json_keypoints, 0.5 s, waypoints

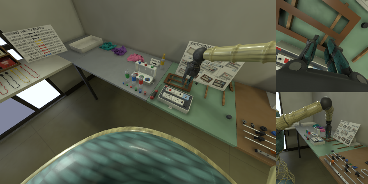R 761 -180 69, -4 1 -100, -1 -100 -1, 27. Base. Camera 123 23 602, 60 20 -77, 31 -95 0
{"arm": {"points": [765.8, -180.8, 188.6, 760.7, -156.2, 68.9, 760.3, -203.2, 68.5]}, "base": [0.0, 0.0, 0.000]}

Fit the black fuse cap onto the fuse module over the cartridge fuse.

{"arm": {"points": [827.3, -288.0, 176.3, 832.3, -265.1, 56.3, 821.6, -310.9, 56.3]}, "base": [0.0, 0.1, 0.000]}
